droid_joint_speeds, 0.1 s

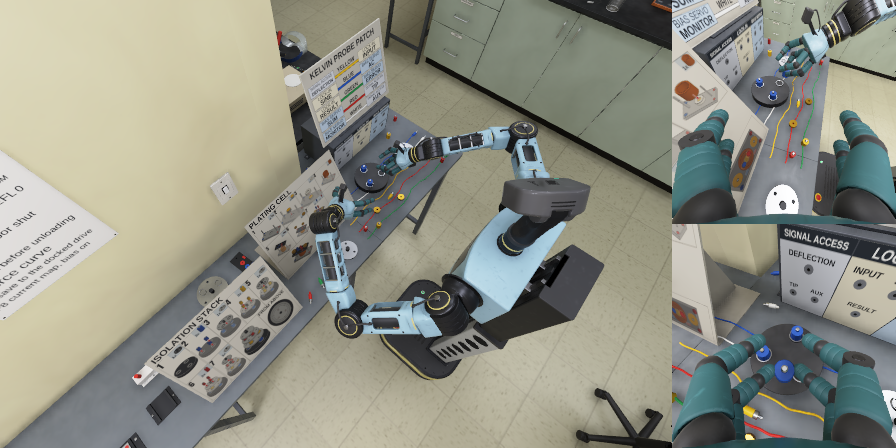R joints 76 64 -87 114 52 -39 128, 579 -178 981, 68 35 -64, 46 -89 0, 37, tips 19 -27 131, 19 27 131, -19 18 130, -19 -17 130. L joints 46 36 -25 101 -88 82 -117, 518 88 1094, 16 -80 -58, -95 -27 12, 112, tips 19 66 131, 19 -66 131, -19 -66 131, -19 66 131. Torso joints 710. Base. Camera 158 556 2067, 31 -33 -89, -74 -67 -1

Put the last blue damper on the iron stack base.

[-0.33, 0.02, 0.05, 0.15, -0.82, -0.35, 0.94, 0.67, 0.000, 0.000, 0.000, 0.000, 0.000, 0.000, 0.000, 0.000, 0.000, 0.000, 0.000, 0.000, 0.00, 0.00, 0.00, -0.01, 0.00, 0.00, -0.01, 0.00, 0.000, 0.000, 0.000, 0.000, 0.000, 0.000, 0.000, 0.000, 0.000, 0.000, 0.000, 0.000, 0.000, 0.000, 0.000, 0.00]
